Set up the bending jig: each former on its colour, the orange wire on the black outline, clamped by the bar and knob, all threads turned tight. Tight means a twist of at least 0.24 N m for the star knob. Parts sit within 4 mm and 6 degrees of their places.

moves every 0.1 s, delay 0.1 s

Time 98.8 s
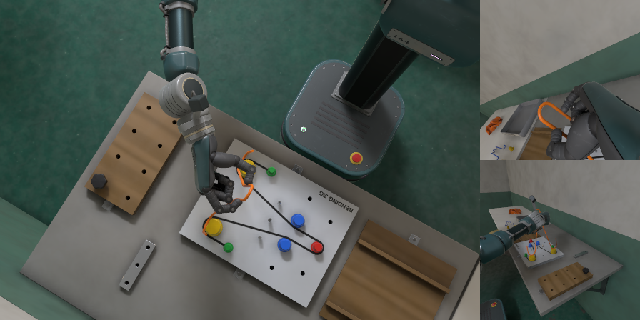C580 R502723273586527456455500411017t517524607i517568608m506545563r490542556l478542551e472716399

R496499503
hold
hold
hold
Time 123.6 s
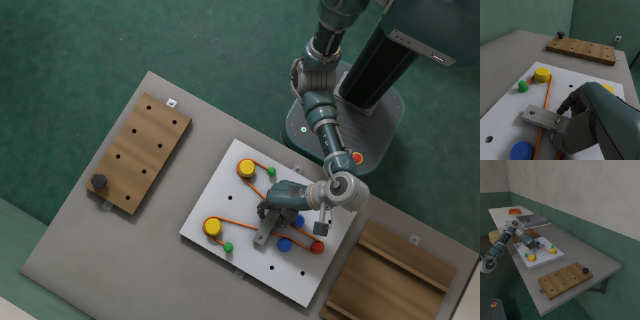C580 R517785264474585454413499549017t517526624i515571625m507545563r489543556l478542551e542778350

Ri500502500m500499506r500498506l501498505
Rm500500506r500499504l501499504
Rt499499500m499500506r500498506l501498504
Rm499500505r500499505l501498503
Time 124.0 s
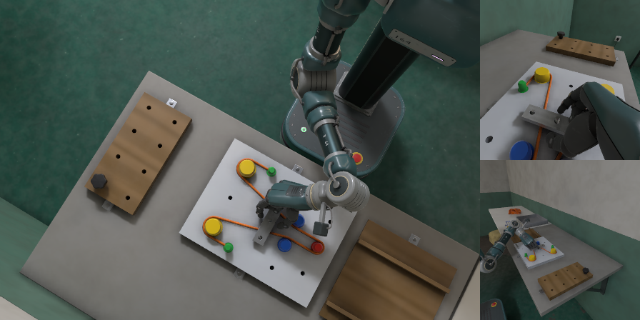C580 R517785264474585454413499549022t516521624i515573625m507544571r490541561l478540555e542778350

Rm500500502r500499505l501499503
R502493502m500500502r500500502
R503485503r500500501
R504477504l500501501
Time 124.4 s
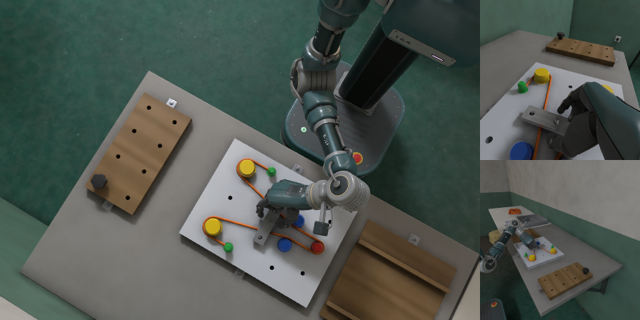C580 R517782264474585454413499549022t515521624i515573625m506543574r490540565l479538558e542778349

R504472506e507498493
R504473506e515499493
R504477505l500500501e520499493
R503486503e514499495
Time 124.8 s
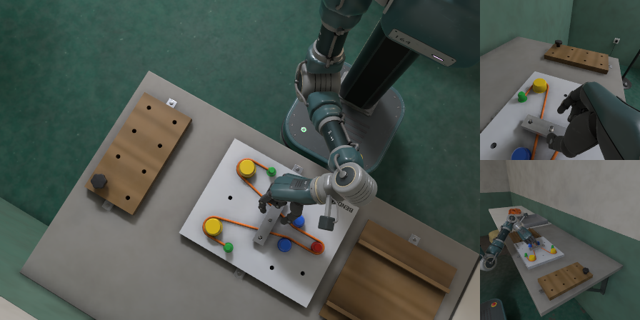C580 R518772267474585454412499548022t515521624i515573625m506543574r490540566l479539559e547778347

Re506500497
hold
hold
hold
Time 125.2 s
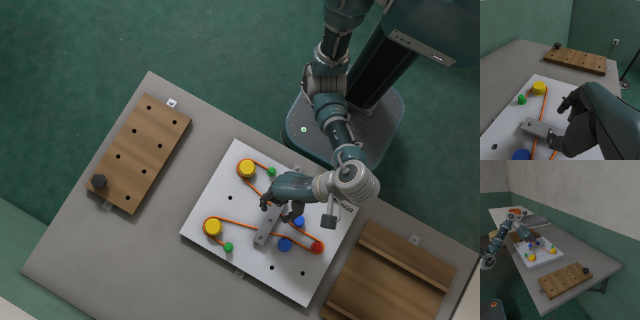C580 R518771267474585454413499548022t515521624i515573625m506543574r490540566l478539560e548778346

Rt500499500i500501500
Rt500494501i501508501m500500508
Rt500483502i502516502m499509529
Rt500474500i505526500m498535546
Rt500474497i507523498m498559539
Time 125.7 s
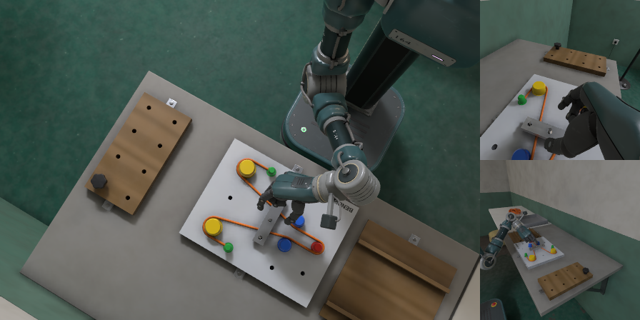C580 R518771267474585454413499549053t515504626i517591627m505553606r490540566l478539560e548778346

Ri504515497m501552519
Rt500492498i504506498m502527502
Rm502510499
Rm501504500
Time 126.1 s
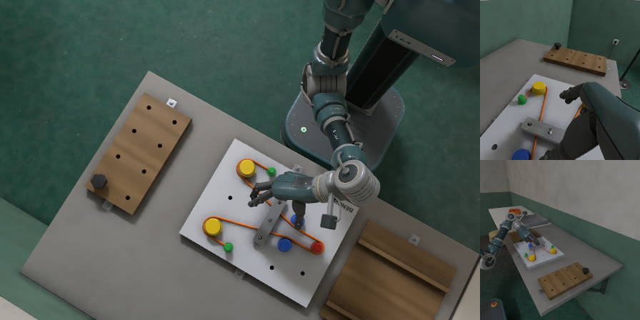C580 R518771267474585454413499549096t515488623i523603625m506604625r490540566l478539560e548778346

hold
Ri500503499
hold
R497499501501498500500t500509501i500497500m500495500
R489498503502493500500t500512501i500490500m500489500e481500506
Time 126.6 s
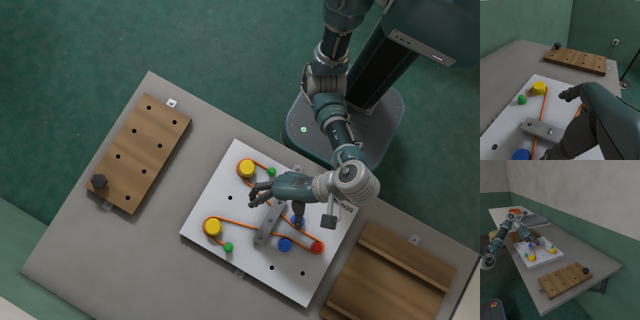C580 R518771267474585455412499548096t515490624i524603625m506605625r490540566l478539560e548778346

R478498504503488500500t500514501i500490500m500487500e472500511
R469498506504484500500t500513500i500493499m500488500e466500516
R464498507505482499500t500513500i500492499m500488500e460498519
R463497508506481499500t500511500i500489500m500488500e458496520
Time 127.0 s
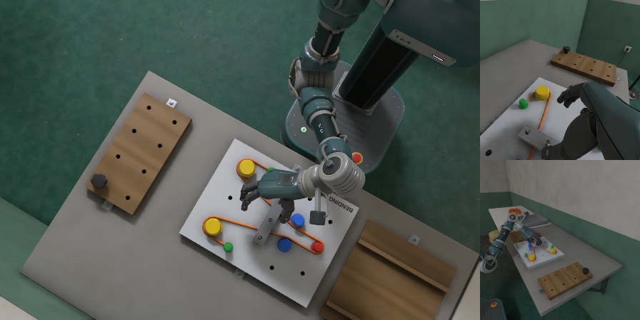C580 R509770268482587455405497532070t515506624i523591626m506591625r490540566l478539560e535778352

R463497507506481499500t500505500i500489500m500495500
R464498506506481500500t500503500i500495500m500495500e473496518
R464498506505480500500t500501500i501500500m500499500e475495518
R464498507505480500500t500507500i500498500m500495500r500500499l501500499
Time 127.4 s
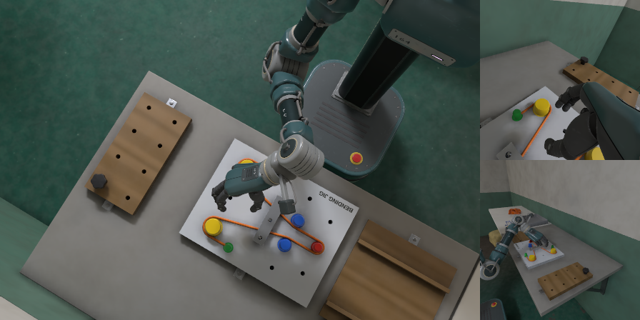C580 R494770271494591459400496505052t515513624i523580625m506582625r490540566l478539560e522776360

R463497507505481499500t500499500i500499500m500499500r500500501l501500500
R463497507506481500500t500507499i499495499m500496499r500500499l500500499
R463497506506481500500t500498500i500499500m500500501r500500501l500500501
R464497506505481500500i500501500m500500501
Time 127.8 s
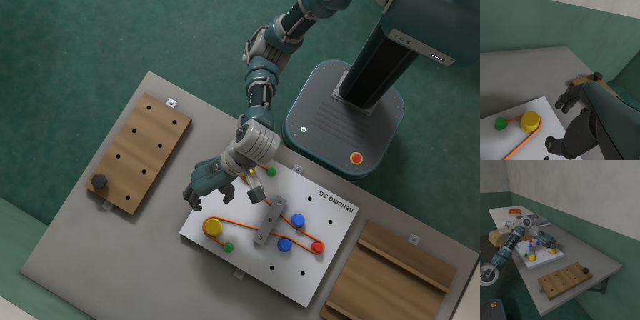C580 R479769274505594467403497477045t515518624i523578625m506578625r490540566l479539559e510771366

R464498507505481500500m500501500
R464498507504481501500
R464498507504481502500
R465500506504481504500l500500499
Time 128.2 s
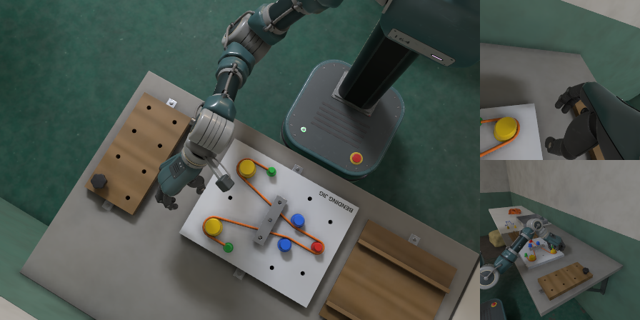C580 R464769276512596476413499451049t515515624i524579625m506579625r490540567l479539560e499764371

R465500506503481505500
R466500506503481505500
R465500507503481505500
R465501507503481505500
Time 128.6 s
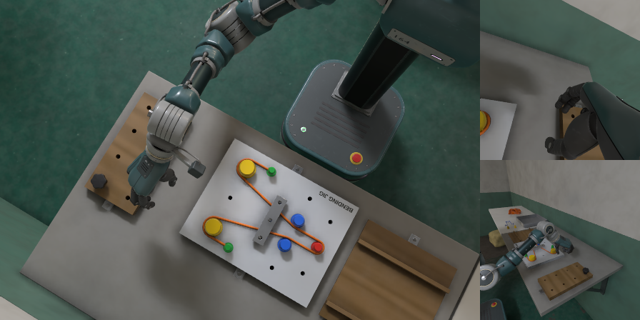C580 R450769279512598484429497429049t515515624i524579625m506579625r490540567l478539559e490756374

R465501507503481505500
R466501507503481505500
R466500507503481505500
R466501507503481505500
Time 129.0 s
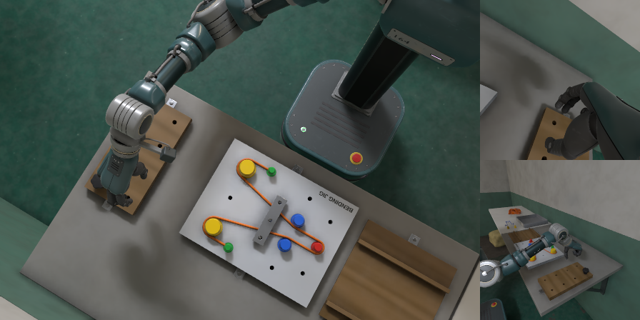C580 R435770281509599491451497413049t515515624i524579625m506579625r490540567l478539559e484748372

R466500507503481505500
R467501507503481505500
R470501506503482505500
R475501505503485505500
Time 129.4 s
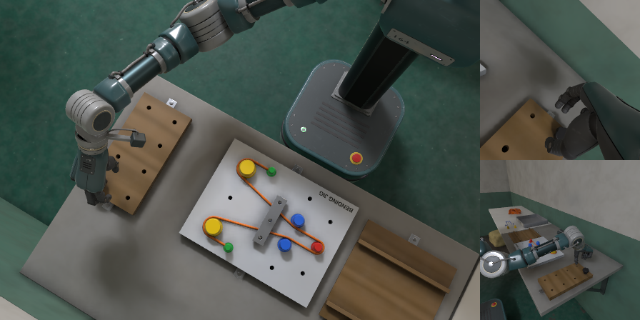C580 R420771284504600497476498403049t515515624i524579625m506579625r490540567l478539559e479739364

R483500504502489504500
R492499503501494502500
hold
hold
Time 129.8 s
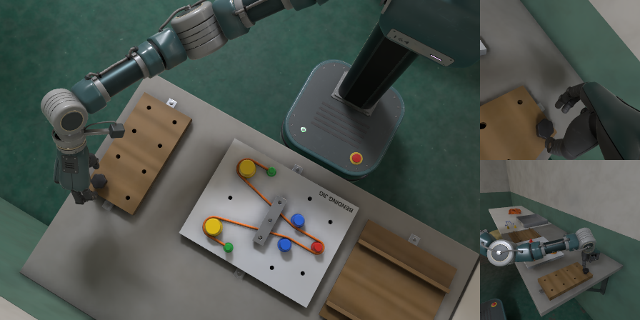C580 R414771284501600499490499401049t515515624i524579625m506579625r490540567l478539559e477733359

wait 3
R502499501
hold
R502498501
hold
hold
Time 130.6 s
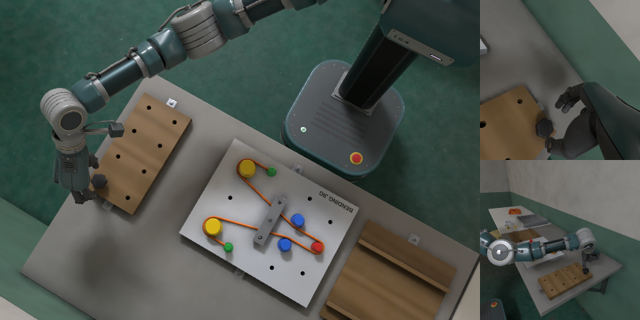C580 R414771285500600499490499401049t515515624i524579625m506579625r490540567l478539559e477733360

hold
R502508501
R502516502
R503522502
R502520501
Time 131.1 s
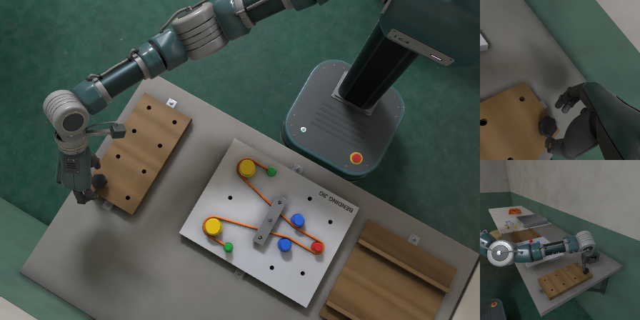C580 R414776285501600499490499401049t515515624i524579625m506579625r490540567l478539559e478735360

R502516500
R502511501
R502505501
hold
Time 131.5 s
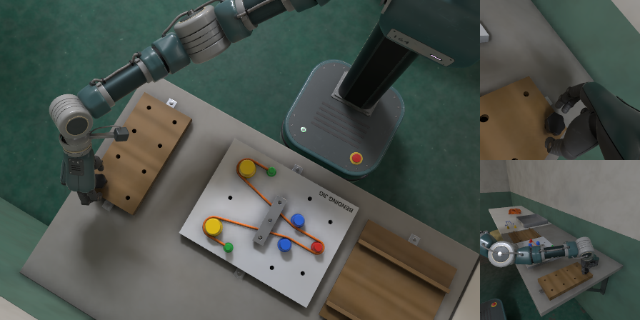C580 R414782285501600499490499401049t515515624i524579625m506579625r490540567l478539559e479736359

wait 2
Rt500505500i500495500m500495500
hold
Rt500505500i500495500m500495500
Rt500504500i500495500m500496500
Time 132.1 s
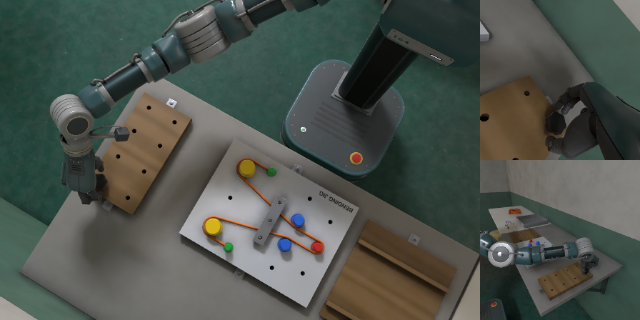C580 R414782285501600499490499401041t515519624i524575625m506575625r490540567l478539559e479736359

Rt500504500i500495500m500496500
Rt500504500i500495500m500496500
Rt500504500i500495500m500496500
Rt500504500i500495500m500496500
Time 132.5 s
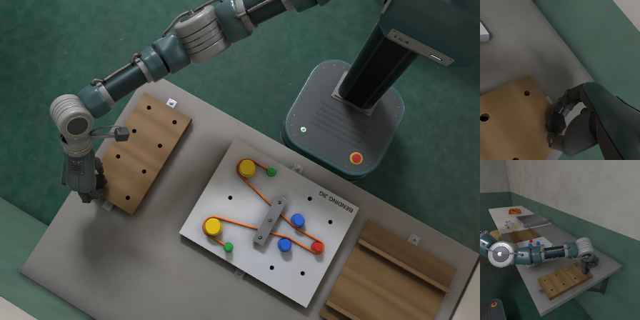C580 R414782285501600499490499401032t515523625i524570625m506570625r490540567l478539559e479736359

Rt500499500i500501500m500495500
Rt500507498i500498499m500498499r500500499
Rt501514496i499495498m500497498r500500497l501501498
Rt501517496i499493498m500495498
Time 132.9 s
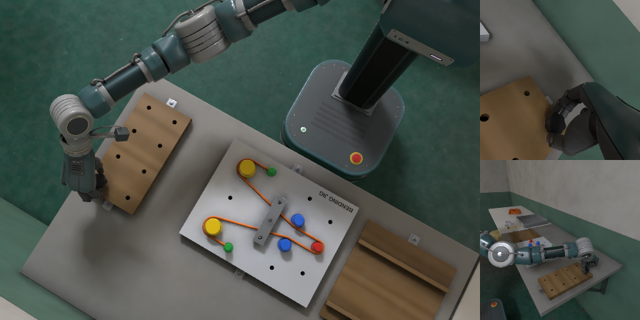C580 R414782285501600499490499401029t515523624i524568625m506568625r490540566l478539559e479736359

Rt501511498i499494499m500495498r500500497l501500497
Rr500500497l500500498
Rt501511498i499493499m500494498r500500497l500500498
Rr500500497l500500498
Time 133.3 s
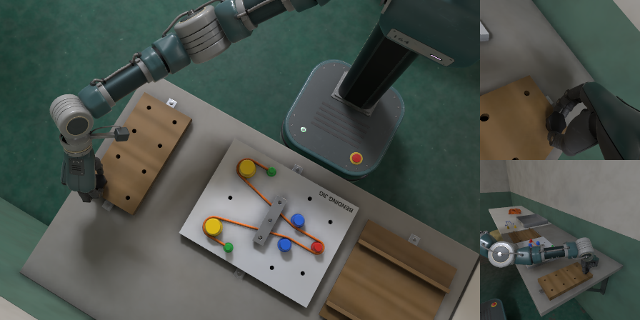C580 R414782285501600499490499401028t515525624i524568625m506569625r490540562l479540556e479736359

Rt501512497r500500497l501501498
Rt501513497l501501498
Rr500501497l500501498
Ri499493498l500500498
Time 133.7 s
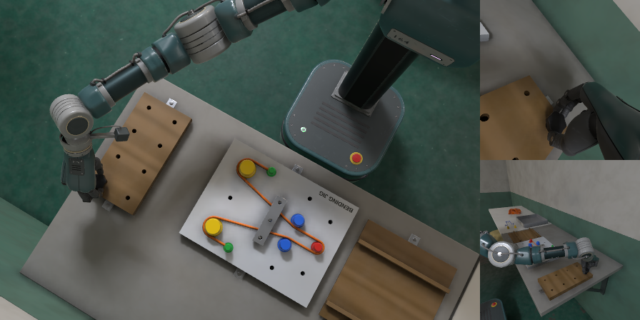C580 R414782285501600499490499401028t515525624i524568625m506568625r490540559l479541553e479736359

R502495500t501514497l500501498
R502489500m499494498r500501499
R503479500l500501499
R506471500t501515496i499492498m500493498r500502499
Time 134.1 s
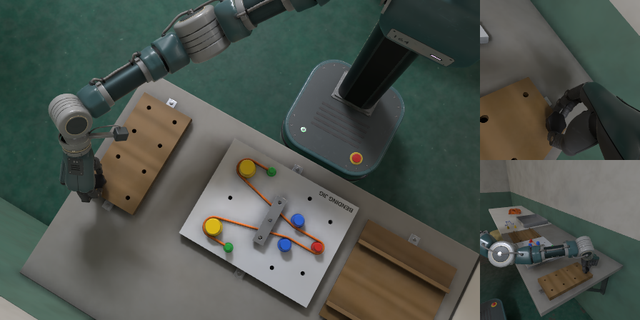C580 R414778285501600499490499401028t515525624i524568625m506568625r490541557l478542551e479736359

R511470499500496500500
R516478498500489500500
R520488496500483500500t502515496
R523495495500481500500t502516496
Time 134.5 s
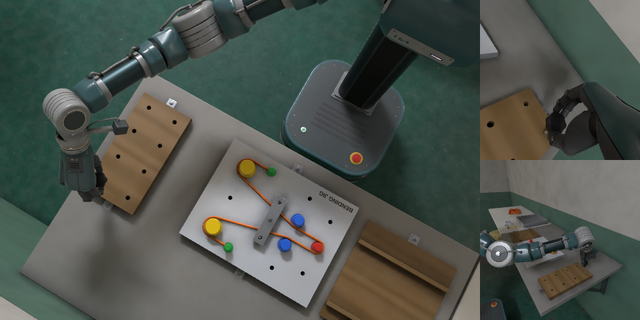C580 R419769284500600499503499400028t515525624i524568625m506568625r490543556l478542551e478734360

R524498495500480500500
R524498496500480500500
R524498495500480499500
R524499495500480499500
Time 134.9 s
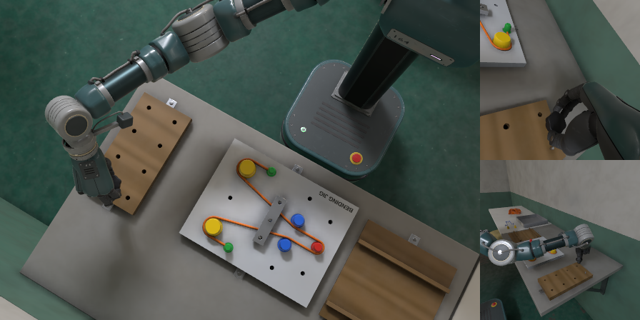C580 R428769282500600499530499405028t515525624i524568625m506568625r490543556l478542551e478734358

R523499495500480500500
R523498496500480500500
R524498496500480500500
R524499496501480500500
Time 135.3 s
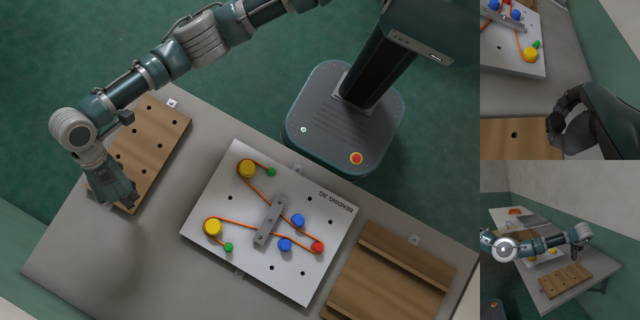C580 R437769280500600499556499417028t515525624i524568625m506568625r490543556l478542551e479733354

R524499496501480500500
R524498495500480500500
R524499496500480499500
R523499496500480499500
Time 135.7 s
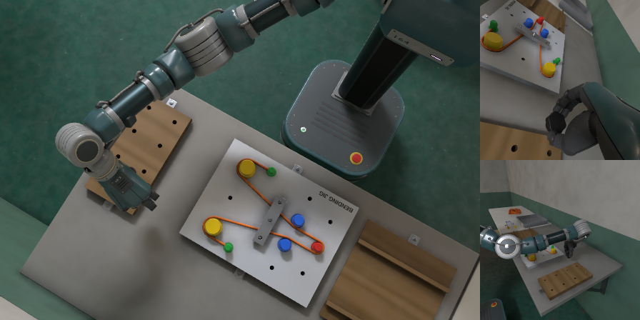C580 R446769278500600500577500436028t515525624i524568625m506568625r490543556l478542551e480733349

R524498496500480500500
R524498495500480500500
R524498496500480500500
R524499496500480500500
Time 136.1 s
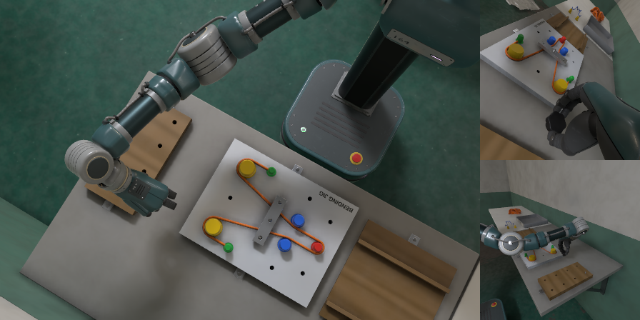C580 R454768276500600499592500460028t515525624i524568625m506568625r490543556l478542551e482732344

R524498496500479500500e503494488
R523498496500480500500e500490491
R523498496500480500500e499489491
R523499496500480500500e500489491
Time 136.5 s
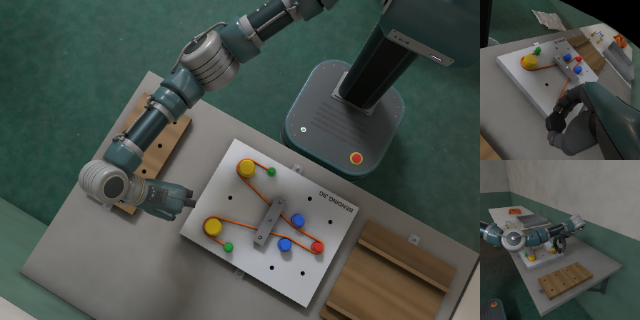C580 R463768275499600499599500488028t515525624i524568625m506568625r490543556l478542551e483730341

R524499495500480500500e500489490
R523499496500480500500e500488490
R523500496500480500500e501488490
R523499496500480500500e502488489
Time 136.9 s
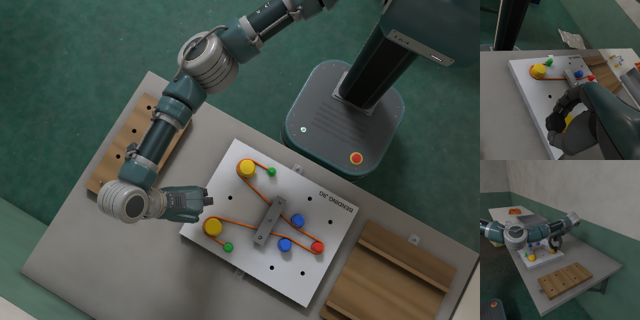C580 R472768273499600499599501516028t515525624i524568625m506568625r490543556l478542551e483726338

R524499495500480500500e503488488
R524499495500480499500e504488488
R524500495500480499500e504487487
R523500496500480500500e504487487
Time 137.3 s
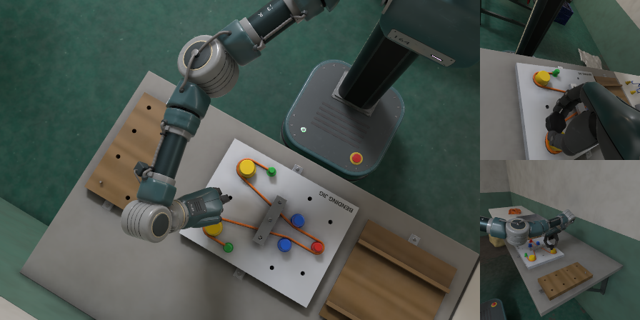C580 R481768271500600500590500543028t515525624i524568625m506568625r490543556l478542551e483721334

R523499495499480500500e504486487
R523499495499480500500e505486487
R524499495500480500500e507486485
R524499495500480500500e508485485
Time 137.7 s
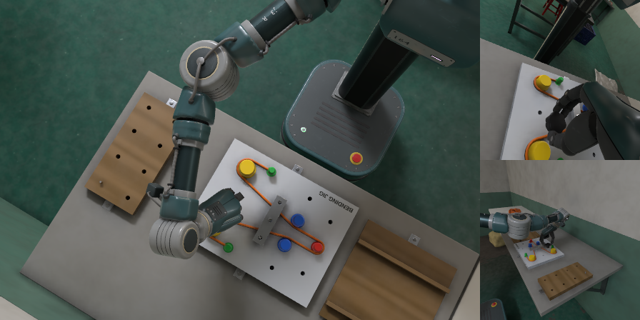C580 R490769269500600499574501567028t515525624i524568625m506568625r490543556l478542551e485716330

R524499495500480500500e509486485
R523500496500480500500e509486485
R523500496500480500500e510487485
R523499495500480500500e511487486
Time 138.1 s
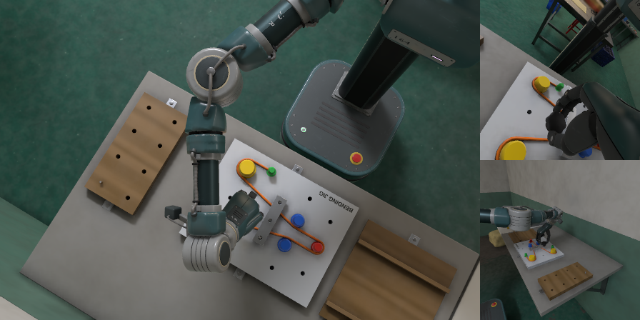C580 R499769267500600499553501585028t515525624i524568625m506568625r490543556l478542551e488710324

R524499495500480500500e512491486
R524500495500480500500e513494485
R524500495499480500500e513492484
R523500495499480500500e513489486
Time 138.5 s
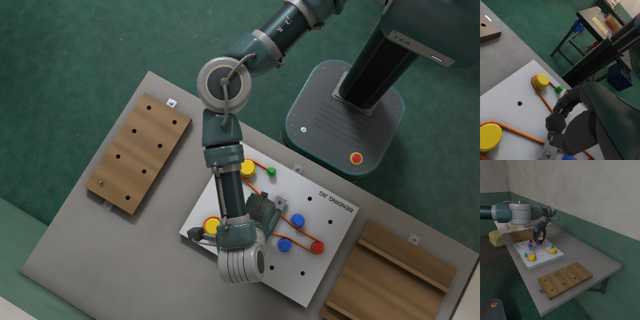C580 R508769265500600499527501596028t515525624i524568625m506568625r490543556l478542551e493706318

R523502496500482500500e513494488
R521505496500486500500
R516509498500491500500t501515496
R509510499
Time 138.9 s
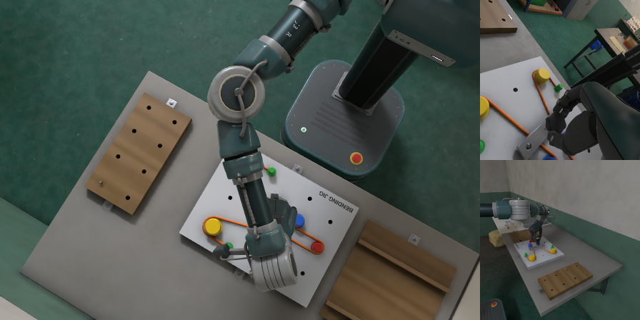C580 R516771263501600499507501600028t515525624i524568625m506568625r490543556l478542551e497705314

R503509501500499500500
hold
hold
hold
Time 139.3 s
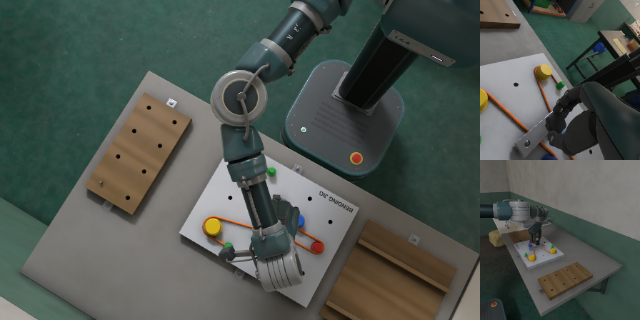C580 R516774263501600499506501600028t515525624i524568625m506568625r490543556l478542551e497706314

hold
R502502501501500501500
R502504502
R503505502501500501500
R502504501501500501500
R502504501
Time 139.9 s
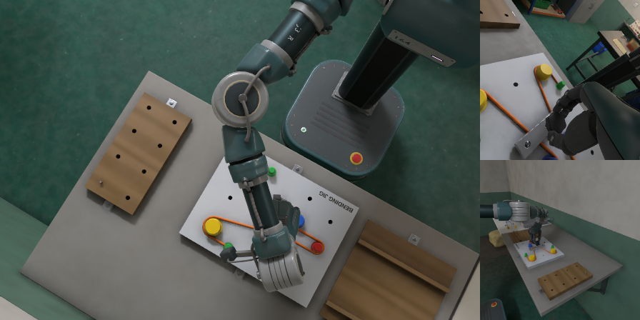C580 R517775264500600500506500600028t515525624i524568625m506568625r490543556l478542551e498707313

R501504501
R501505501
R501506501
R501499500
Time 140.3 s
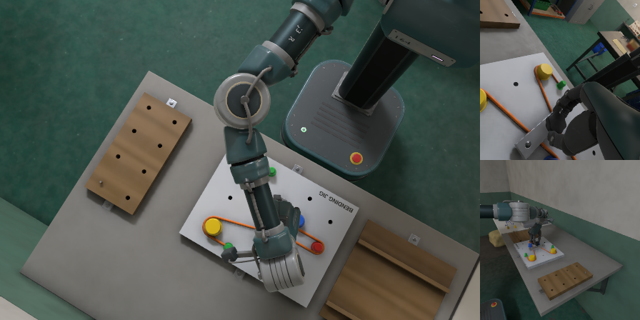C580 R517776264499600501506499600028t515525624i524568625m506568625r490543556l478542551e499708313

hold
R501500501
hold
hold
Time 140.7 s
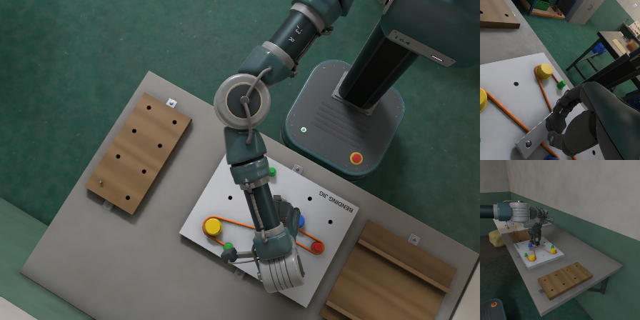C580 R517776264499600501506499600028t515525624i524568625m506568625r490543556l478542551e499708313

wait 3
R501501501
hold
R501500501
R502499501
hold
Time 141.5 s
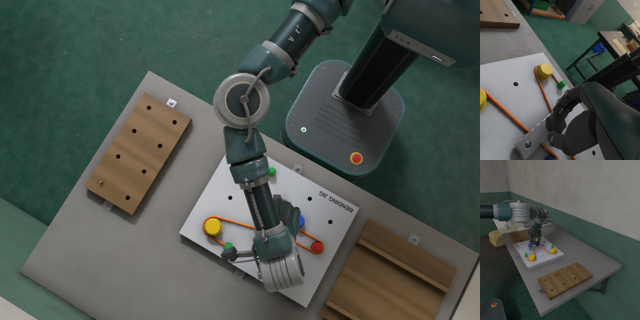C580 R517776264499600501506499600028t515525624i524568625m506568625r490543556l478542551e498708313

R502499499
R501498499
R500499499
R500500500
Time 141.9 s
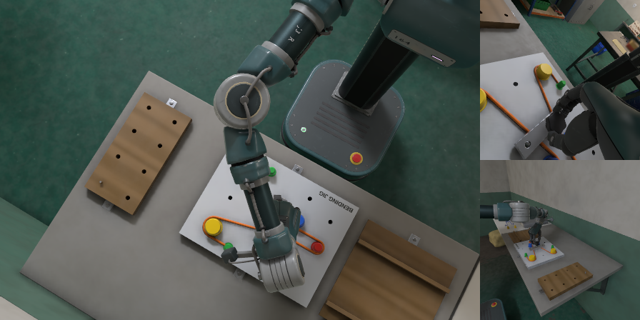C580 R517775264499600501506499600028t515525624i524568625m506568625r490543556l478542551e499708313

R501502501
R502502501
hold
R501502501
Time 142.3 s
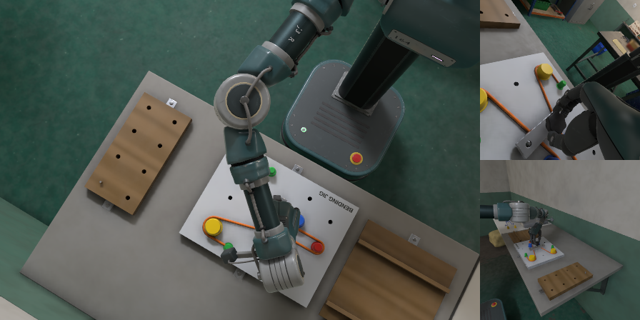C580 R516776263499600501506499600028t515525624i524568625m506568625r490543556l478542551e499708313

R501501501
R501500502
R500500502
R501499503
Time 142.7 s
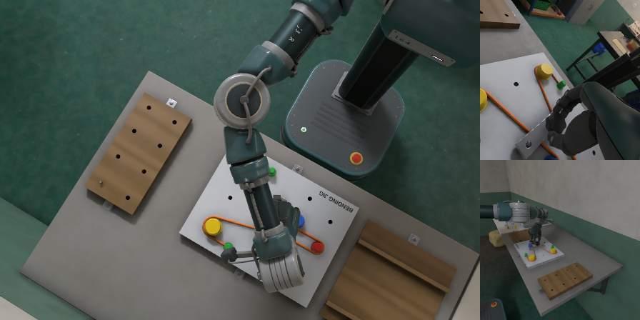C580 R516776264499600501506499600028t515525624i524568625m506568625r490543556l478542551e498708313

hold
hold
R504498500
hold
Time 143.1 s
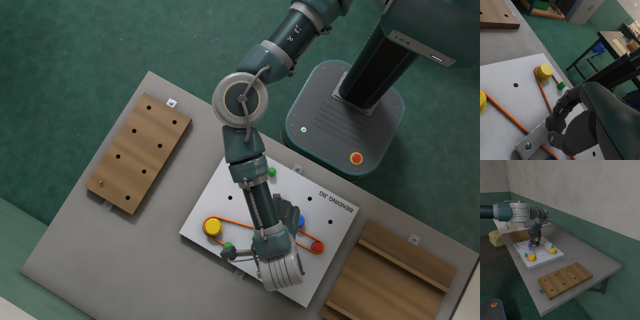C580 R516776264499600501506499600028t515525624i524568625m506568625r490543556l478542551e498708313

hold
R502501501
hold
R501502501
